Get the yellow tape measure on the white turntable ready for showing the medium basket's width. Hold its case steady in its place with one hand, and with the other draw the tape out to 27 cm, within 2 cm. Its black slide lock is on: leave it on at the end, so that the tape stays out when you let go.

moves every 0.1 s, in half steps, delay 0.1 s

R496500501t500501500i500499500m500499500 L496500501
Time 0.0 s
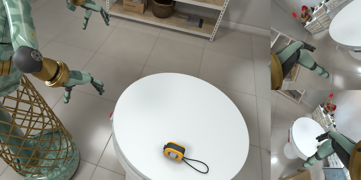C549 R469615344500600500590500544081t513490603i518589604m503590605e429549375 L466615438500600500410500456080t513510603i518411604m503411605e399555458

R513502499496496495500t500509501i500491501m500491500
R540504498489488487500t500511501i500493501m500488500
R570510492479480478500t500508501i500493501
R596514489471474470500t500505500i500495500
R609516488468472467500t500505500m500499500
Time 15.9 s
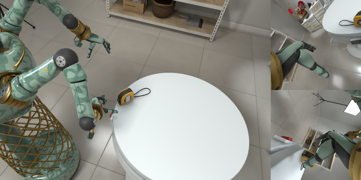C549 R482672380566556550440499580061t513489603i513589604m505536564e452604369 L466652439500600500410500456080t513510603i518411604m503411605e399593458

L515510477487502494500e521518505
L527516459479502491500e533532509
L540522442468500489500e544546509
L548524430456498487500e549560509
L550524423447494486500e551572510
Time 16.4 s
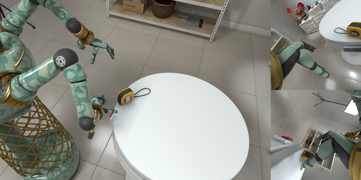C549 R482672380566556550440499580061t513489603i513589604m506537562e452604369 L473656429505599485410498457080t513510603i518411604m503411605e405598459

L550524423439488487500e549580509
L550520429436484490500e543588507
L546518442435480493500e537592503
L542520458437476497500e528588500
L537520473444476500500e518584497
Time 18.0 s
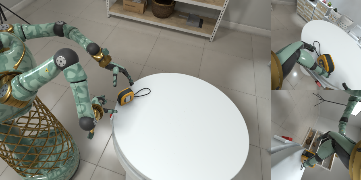C549 R482672380566556550440499580055t513493603i513585605m506537562e452603369 L497666403533545417425459448080t513509604i518412605m503411605e420636461

Rt500514488i500487487 L507518469502500499500t500483503i500511503m500508501
Rt500511490i500490489 L507518467t500505499i500498499m500501500
Rt501511495i501490493 L503514473m500499500
Rt501509498i501490498 L502512482t499509498
Rt501505500i502489500 L501510487m500498500
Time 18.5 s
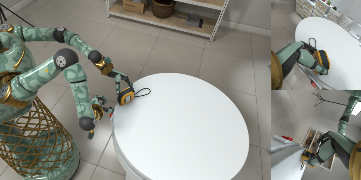C549 R482672380566556550440499580026t513513591i513567592m506537562e452603369 L500670396533546418425460448074t513503605i518419607m504416606e422638452

Rt500502500i501495500
Ri501496500 L495500498
Ri500498500 L494500500
Rt500502500 Lt500499500
Rt501504500
Rt500502499i500497499
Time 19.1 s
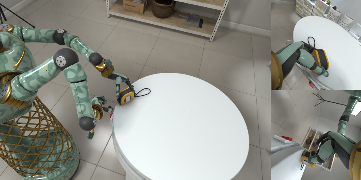C549 R482672380566556550440499580015t514519591i514556592m506537562e452603369 L501671394533546418425460447079t513507604i518418606m504414606e422639449

Rt501506498i501494497m500500498 Lm500501499
Rt500501500i500499500m499500500 L490498502
Ri499502501
Rt500499501i499504502m500500501
Lm500500501
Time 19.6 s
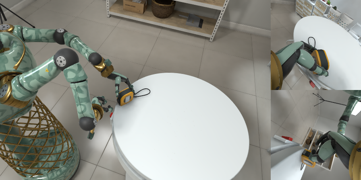C549 R482672380566556550440499580011t514522590i515555591m505537562e452603369 L500671394533546418425460447078t513507604i518418606m504414605e422639450

Ri500501500
L494500500i500496499m500502501
R501502504 Lt500489500i500504499m500510500
R508506510499502498500 Lt500486500i500507499m500511500
R514508514 Li500509499m500511500
R520512518 L494500502t500502500i500509499m500512500
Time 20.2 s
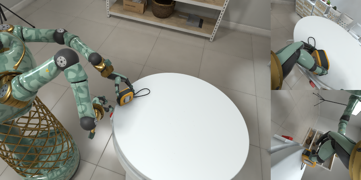C549 R484672380566556550440500580011t514522590i514556592m505537562e452604370 L500671394533546418425460448068t513502604i518421606m504420605e422639450

R522512517 Lt500496501i500499500m499501500
R518510514 Lt500482500i500507500m499506499
R511506511 Lt501467498i500513500m500508499
R507504508497502499500 Lt502461495i500519499m500511499
R504502505 Lm500512499
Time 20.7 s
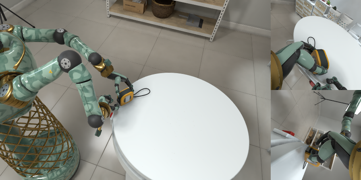C549 R489675384566556550440500580011t514522590i514556592m505537562e454607371 L500671394533546418425460448063t513500604i518427605m504422605e422639450

R499502503500500500500
R498500501
hold
hold
R499500503
R502500506 L496504501
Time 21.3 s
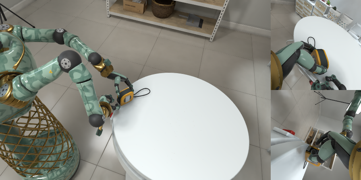C549 R490676385567556549441500580011t514522590i514556592m505537562e454607372 L500671394533546418425460448062t514498605i518427606m504421605e422639450

R507500508
R510498509 L496506501
R509498507
R507500506500498500500
R504502505
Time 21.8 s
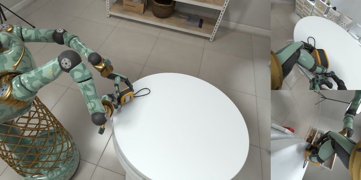C549 R492675387567556549440500580011t514522590i514556592m505537562e454608372 L500671394533546417425460448062t514499605i519427606m504421605e422639450

R504500505
hold
hold
Rt500501500i500499500
Rt500505500i501495500
hold
